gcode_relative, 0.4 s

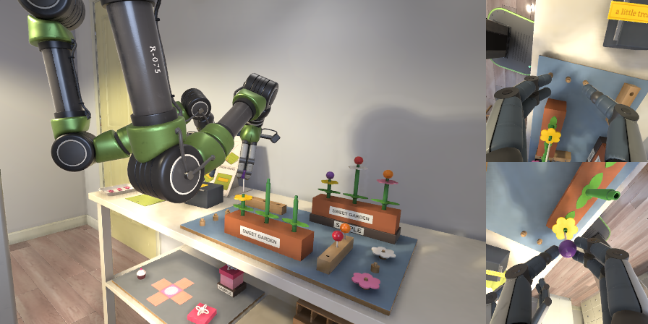R 464 -81 956, -16 5 -99, -65 -76 6, 19, tips 0 -19 145, 12 19 147, -12 14 146. L 448 80 925, -2 7 -100, 96 27 0, 47, tips 0 33 145, 12 -31 147, -12 -32 147. Camera -75 -640 1114, 68 71 -16, 72 -69 3

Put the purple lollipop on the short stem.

T1 G91 G1 X0.2 Y-0.3 Z-10.0 A-0.3 B0.2 C0.0 S3.8
T2 G91 G1 X0.0 Y0.0 Z0.0 A0.0 B0.0 C0.0 S47.3
